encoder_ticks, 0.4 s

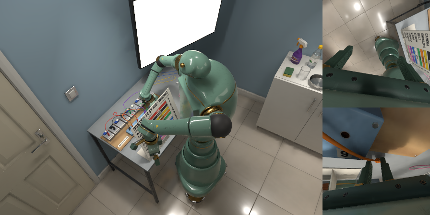R joints 32 61 -74 89 113 -92 67, 210 -368 25, -55 15 -82, -28 -96 1, 21. L joints -9 145 20 113 164 -84 55, 378 288 500, 0 0 -100, 0 -100 0, 110. Torso joints 416. Base. Camera 396 842 1487, -10 -63 -77, -96 26 -10
2407,2746,1212,3061,3328,996,2806,21,1942,3693,2273,3338,3914,1097,2673,110,416,0,0,2048

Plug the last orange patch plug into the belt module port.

2402,2740,1212,3048,3323,1003,2795,21,1943,3693,2273,3339,3914,1097,2673,110,416,0,0,2048
